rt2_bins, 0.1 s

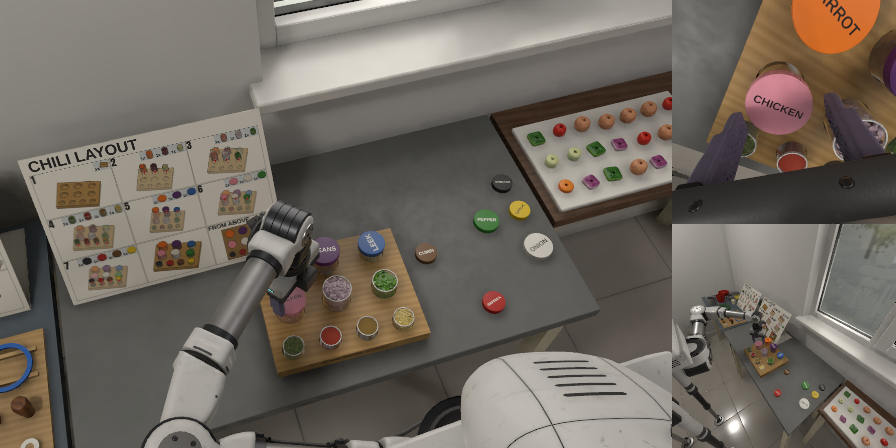R 633 111 98, 0 0 -100, 61 -79 0, 67. Base. Camera 109 241 1165, 50 -20 -84, -33 -94 3

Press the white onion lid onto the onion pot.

0 128 111 131 128 128 128 94 128 128 128
